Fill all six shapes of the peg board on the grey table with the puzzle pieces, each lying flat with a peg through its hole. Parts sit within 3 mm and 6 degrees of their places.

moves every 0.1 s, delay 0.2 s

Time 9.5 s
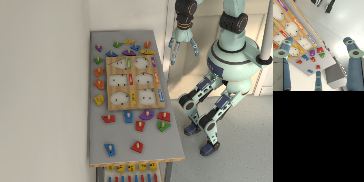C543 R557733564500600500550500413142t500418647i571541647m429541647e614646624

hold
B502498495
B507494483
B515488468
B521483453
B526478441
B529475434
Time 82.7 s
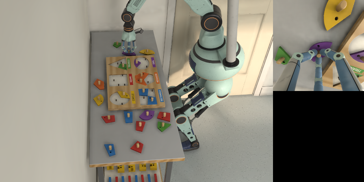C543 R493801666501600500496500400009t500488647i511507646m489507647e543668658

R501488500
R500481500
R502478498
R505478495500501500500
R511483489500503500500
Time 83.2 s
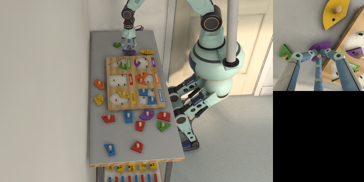C543 R493793666501600500496500400009t500488646i511506646m489507646e547663657

R518489481500505500500
R525494475500507500500
R531497469500509500500
R531500469500509500500
R528502472499507499500
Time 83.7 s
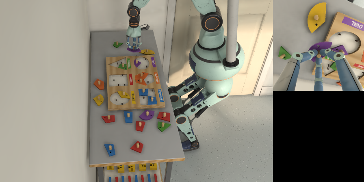C543 R504788655500600500485500401009t500488646i511506646m489507646e557656652

R521506479499505499500
R514511486500504500500
R508513492
R503511497499501499500
R500507500
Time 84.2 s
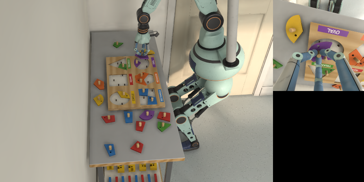C543 R514792644500600500476500403009t500488646i511506646m489507646e559655648

hold
hold
hold
R500501500
R500503501499500501500
R500505501
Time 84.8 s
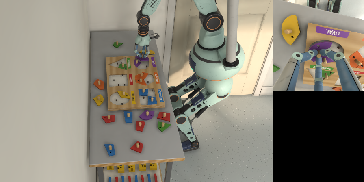C543 R514794644501600500476500403009t500488646i511506646m489507646e557656648

R500505500
R500505500
R500504500
R500504500
R500504500
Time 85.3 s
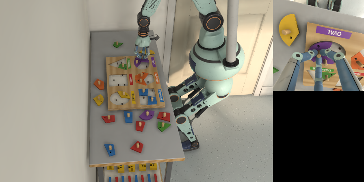C543 R514796644500600499476499403009t500488646i511506646m489507646e555657648

R500504500
R500504501
hold
hold
hold
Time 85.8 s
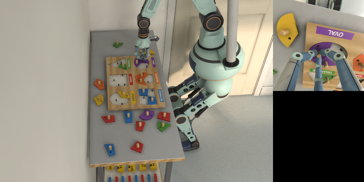C543 R514798645500600499476499403009t500488646i511506646m489507646e554658648

hold
Rt500504499i494495496m507496496
Rt500502499i497498498m503498498
Rt500500499i500501500m500500501
Rt500498499i502501500m498501500
Rt500496500i504502500m496502500
hold
Rt500497500
Rt500498500
hold
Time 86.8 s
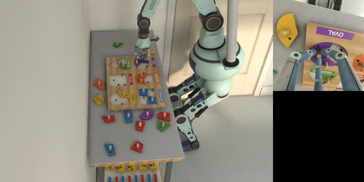C543 R514798645500600499476499403018t500484646i515508646m485509647e554658648

R500497500
R500493500
R500487500t500495500i504503500m495503500
R500482500
R499481501500502500500m496502500
R497484503500506500500
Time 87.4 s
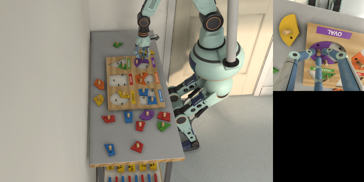C543 R514794645500600499476499403024t500480646i517510646m483510647e558655648

R494490506500514500500
R491497511500524500500
R487500515500532500500
R484500518500539500500
R482500520500544500500
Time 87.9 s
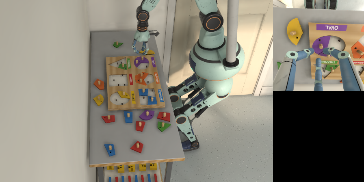C543 R511788648499600499450499413029t500478646i519511646m480511647e560654650

R482500521500544500500
R482500521500544500500
R482500521500545500500
R482500520500545500500
R483500520500545500500
